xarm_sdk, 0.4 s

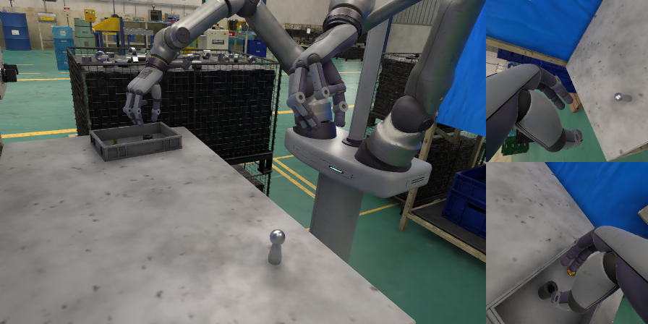R 629 -254 98, 0 0 -100, 91 42 0, 45, tips 16 21 137, 25 82 138, 5 82 138, -11 31 88. L 530 365 258, 0 48 -88, -100 1 0, 46, tips 16 -20 137, 25 -83 138, 5 -82 138, -11 -31 88. Camera 939 746 405, -51 -76 -39, -84 53 6
right.set_servo_cartesian([629.4, -254.1, 98.2, -179.9, 0.0, 114.9])
right.set_gripper_position(363)
right.move_thumb(16.4, 20.6, 137.1)
right.move_index(25.3, 82.2, 137.6)
right.move_middle(5.5, 82.3, 137.5)
right.move_ring(-10.9, 30.7, 88.0)
left.set_servo_cartesian([530.4, 365.2, 257.9, -180.0, 28.4, -90.5])
left.set_gripper_position(368)
left.move_thumb(16.4, -20.2, 136.9)
left.move_index(25.3, -82.5, 137.7)
left.move_middle(5.5, -82.4, 138.0)
left.move_ring(-10.9, -30.6, 87.7)

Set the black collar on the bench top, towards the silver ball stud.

right.set_servo_cartesian([629.5, -254.2, 98.1, -179.8, 0.0, 114.9])
right.set_gripper_position(362)
right.move_thumb(16.6, 20.5, 137.1)
right.move_index(25.1, 82.2, 137.6)
right.move_middle(5.5, 82.3, 137.4)
right.move_ring(-10.9, 30.8, 88.2)
left.set_servo_cartesian([485.8, 383.4, 320.4, -180.4, 12.7, -90.4])
left.set_gripper_position(371)
left.move_thumb(16.4, -20.3, 136.9)
left.move_ring(-10.9, -30.7, 87.8)
